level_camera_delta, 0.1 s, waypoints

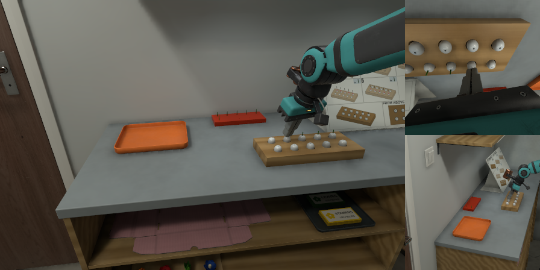R 244 304 644, -13 91 38, -94 0 -33, 1. Camera 1155, -1 43 90, 100 3 0

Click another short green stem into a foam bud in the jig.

R499497500500502500499
